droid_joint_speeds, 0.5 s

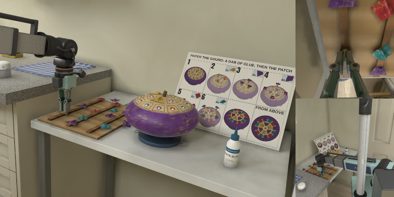R joints -56 81 92 86 0 -80 -6, 405 525 835, 0 1 -100, 88 -47 0, 6. Torso joints 673. Base. Camera 683 -514 1215, 3 96 -29, 100 -1 8

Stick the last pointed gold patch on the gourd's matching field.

[0.20, 0.26, 0.020, 0.020, 0.01, -0.30, -0.81, 1.00, 0.000, 0.000, 0.000, 0.000]
